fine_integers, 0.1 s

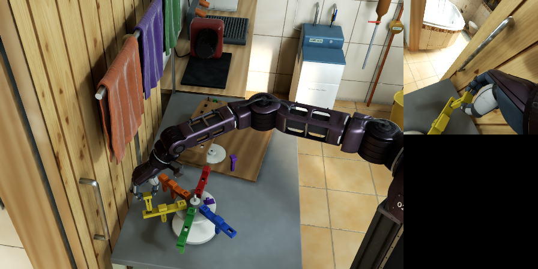R 525 -576 194, -3 2 -100, 90 -44 -4, 21, tips 13 22 104, 20 56 105, 5 55 105, -8 36 47, -18 35 43. Base. Camera 935 111 1093, -51 -56 -65, -75 66 2
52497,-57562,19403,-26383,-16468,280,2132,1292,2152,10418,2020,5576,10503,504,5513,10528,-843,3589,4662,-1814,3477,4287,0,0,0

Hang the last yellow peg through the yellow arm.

52870,-57543,19210,-26339,-16925,99,672,1424,3647,10015,1875,4953,10276,466,4695,10209,-862,3527,4701,-1763,3402,4357,4,0,0
